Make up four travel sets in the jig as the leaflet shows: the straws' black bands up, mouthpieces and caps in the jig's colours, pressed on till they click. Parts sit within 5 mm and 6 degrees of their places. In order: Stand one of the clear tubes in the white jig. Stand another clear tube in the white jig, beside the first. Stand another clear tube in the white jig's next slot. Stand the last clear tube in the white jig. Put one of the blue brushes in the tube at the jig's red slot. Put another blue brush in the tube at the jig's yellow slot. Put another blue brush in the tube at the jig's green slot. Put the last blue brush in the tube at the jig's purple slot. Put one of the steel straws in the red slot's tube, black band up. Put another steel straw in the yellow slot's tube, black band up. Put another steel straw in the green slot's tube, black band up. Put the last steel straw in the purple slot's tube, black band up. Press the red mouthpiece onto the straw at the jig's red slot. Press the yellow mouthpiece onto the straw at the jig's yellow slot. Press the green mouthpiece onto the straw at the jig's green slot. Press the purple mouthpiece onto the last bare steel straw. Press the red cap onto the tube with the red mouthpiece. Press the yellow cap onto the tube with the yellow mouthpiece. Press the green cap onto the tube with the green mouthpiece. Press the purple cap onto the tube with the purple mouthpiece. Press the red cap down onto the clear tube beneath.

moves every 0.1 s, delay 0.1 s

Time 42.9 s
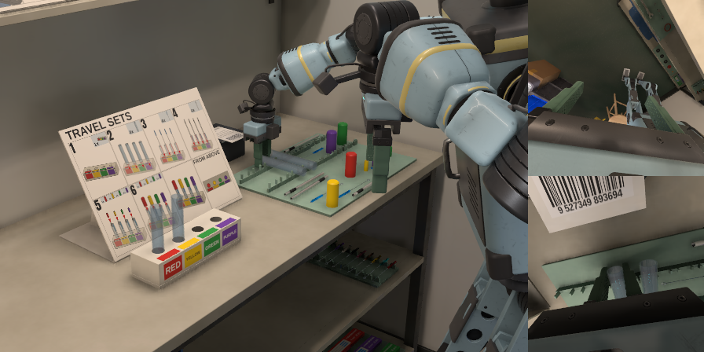C523 R504698725498600500560501580025e572609709 L548613504500600500506500600110e583585441

R498479486500499501500e506482507
R496479472499497503500e506481508
R493480457499494505500e508482508
R491482447500492508500e507485506
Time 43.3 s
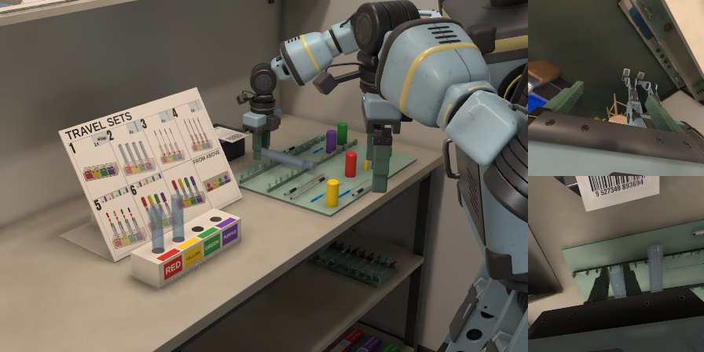C523 R503689713494600499556504583025e575601713 L548613504500600500506500600110e583585441

R489482444500490510500e505488504
R488482442500488511500e501490501
R489486442501487512500e497493499
R487484443501487514500e494493496
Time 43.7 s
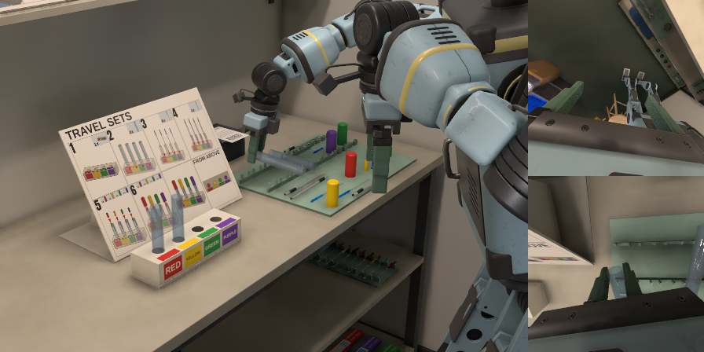C523 R498682688477597498540511591025e576596713 L548613504500600500506500600110e583585441

R487484443502487514500
R486484443503487514500
R485485443504487514500
R484483442505487515500e479498483
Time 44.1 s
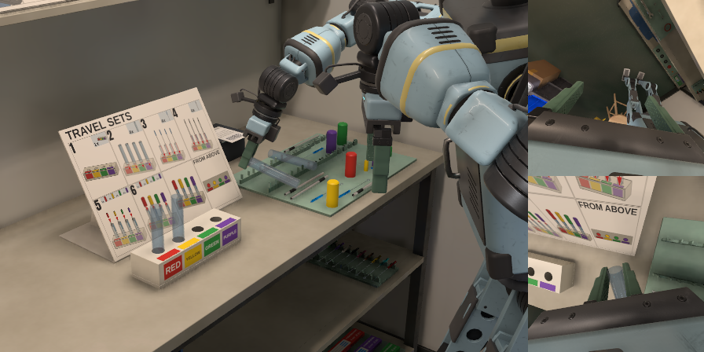C523 R492675662457590497518512598025e570595709 L548613504500600500506500600110e584584441

R484483443505488515500e476498479
R484483444505489514500e474500476
R483483444505490513500e473501472
R481482445505492512500e473501467
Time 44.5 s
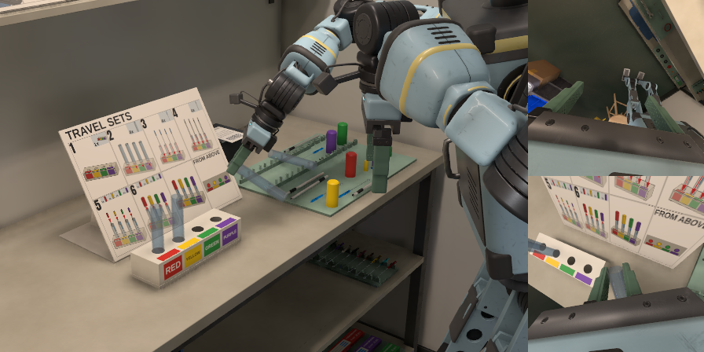C523 R485667637440580495499506600025e559595698 L548613504500600500506500600110e583585441

R479481448504494510500e474500465
R480482453503496508500e476499465
R483486466502498506500e483499473
R487488479500499504500e490498482
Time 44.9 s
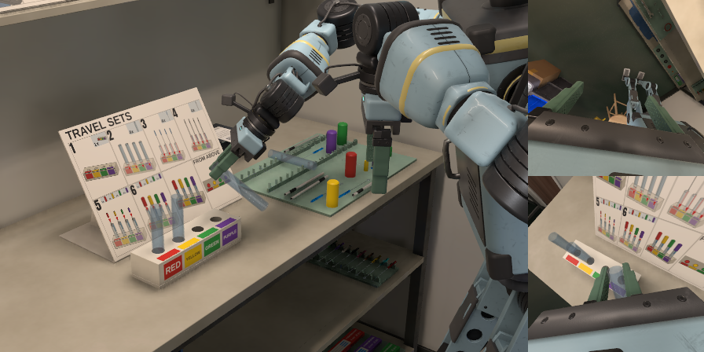C523 R476659617430572495492500600025e549594684 L548613504500600500506500600110e583585441

R493494491499500502500
R498498497
hold
hold
hold
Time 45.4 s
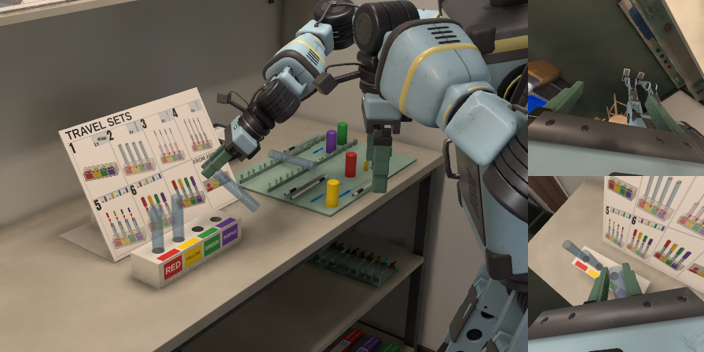C523 R475658614429570494492500600025e548594682 L548613504500600500506500600110e583585441

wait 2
R498497500500500503500
R496493498500500508500
R494489497499500514500
R493486496499500519500
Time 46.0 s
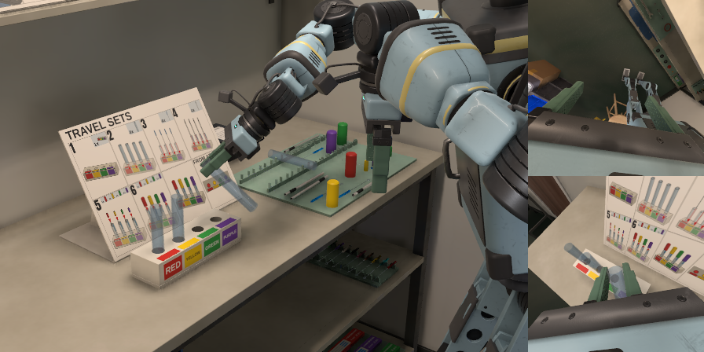C523 R473656614423564494492500600025e548596682 L548613504500600500506500600110e584585441

R491483495498500525500e502518501
R490483493498500530500e501524497
R489486491498500530500e499528492
R490491490498500527500e498529488
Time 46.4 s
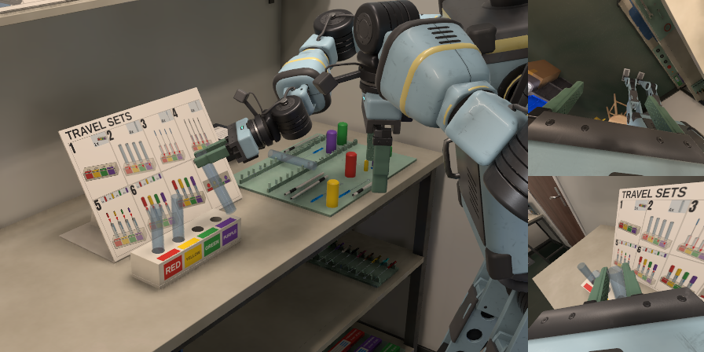C523 R469649612405530493492499600025e548606681 L548613504500600500506500600110e584585441

R493497492498500522500e499525487
R496503495498500516500
R498508498499500509500
R500513498
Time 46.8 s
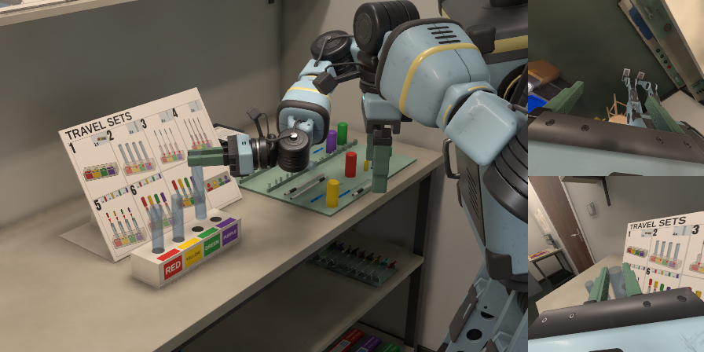C523 R466648609400501492492500600025e548615676 L548613504500600500506500600110e584585441

R500513500
R500511500
R500509500
R500507500
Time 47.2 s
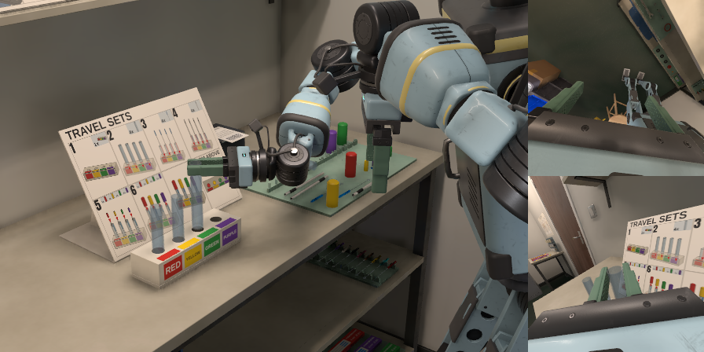C523 R466653608400500492492500600025e549619675 L548613504500600500506500600110e584585441

R500504500
R500502500
hold
hold
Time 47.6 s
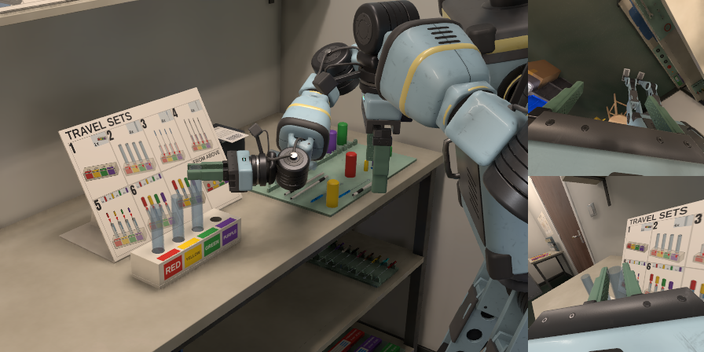C523 R466655608400500492492500600025e549619675 L548613504500600500506500600110e584585441

hold
R500509500e499502496
R500517500
R500520500
R500518500
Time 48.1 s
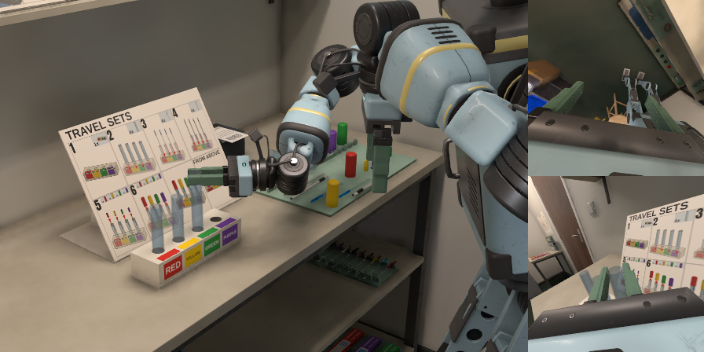C523 R466660608400500492492500600025e549622673 L548613504500600500506500600110e584585441

R501515499
R500511500
R500506500
hold
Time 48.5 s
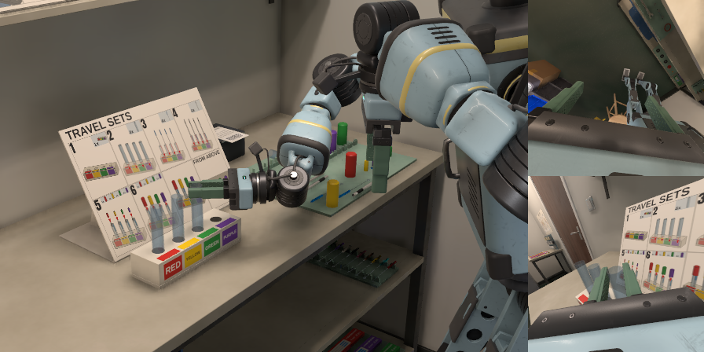C523 R466666608400500492492500600025e550626671 L548613504500600500506500600110e584585441

hold
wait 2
R500500500500500500512
hold
hold
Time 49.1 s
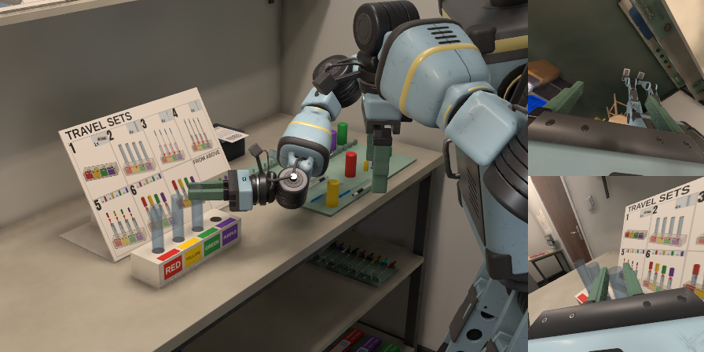C523 R466666608400500492492500600034e550626671 L548613504500600500506500600110e584585441

hold
hold
hold
R500491501e498492502
